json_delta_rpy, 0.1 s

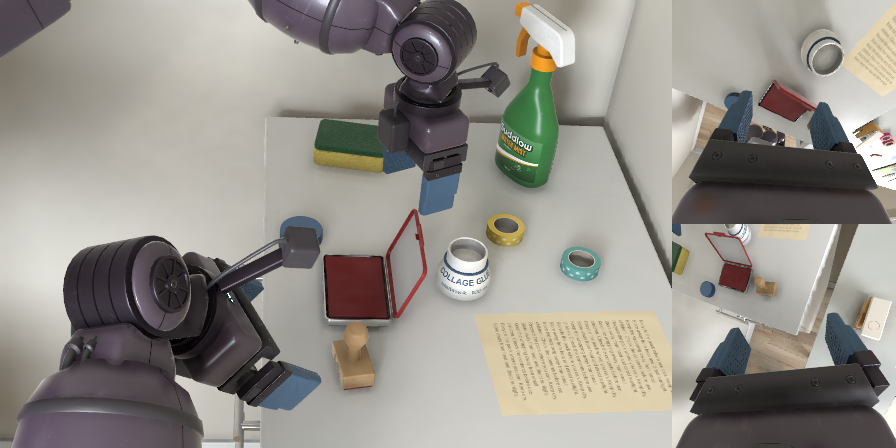R 707 -59 182, 57 42 -70, 46 -88 -15, 94. L 872 247 127, 2 0 -100, 40 -92 1, 71. Camera 698 -687 816, 7 78 -63, 100 -4 6

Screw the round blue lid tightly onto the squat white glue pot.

{"right": {"position": {"x": 0.0, "y": 0.1, "z": 0.0}}, "left": {"position": {"x": -18.3, "y": 7.8, "z": -1.7}, "rotation": {"roll": -0.2, "pitch": 0.0, "yaw": 8.0}}}
